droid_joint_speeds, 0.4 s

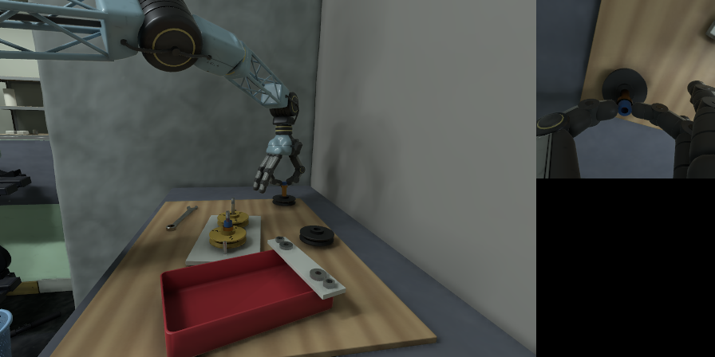R joints -19 79 48 42 -53 76 -144, 832 499 86, 2 -8 -100, -96 -27 0, 16, tips 0 -22 158, 30 97 176, 0 17 160, -30 95 177. Torso joints 542. Camera 629 -373 299, 16 96 -21, 99 -16 2

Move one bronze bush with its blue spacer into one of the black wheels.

[0.12, 0.01, 0.13, 0.11, -0.02, -0.09, -0.01, 0.99, 0.000, 0.000, 0.000, 0.000, 0.000, 0.000, 0.000, 0.000, 0.000, 0.000, 0.000, 0.000, 0.000]
